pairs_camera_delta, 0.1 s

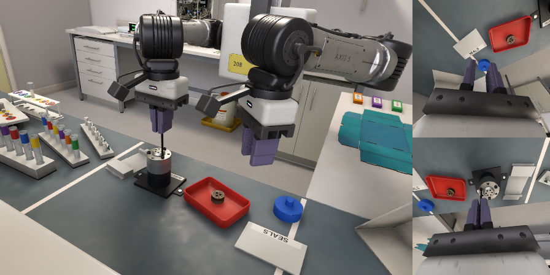R -92 -27 575, -6 89 46, -89 -26 39, 3. L 85 25 455, -6 89 46, -28 -45 85, 24. Base. Camera 414, 6 -89 -46

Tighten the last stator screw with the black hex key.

R: position x=+0 y=+2 z=+1 rotation rx=+0.0 ry=+0.1 rz=+0.1 grip=-3 | L: position x=+0 y=+0 z=+0 | base forward=+0 left=+0 turn_left=+0.0
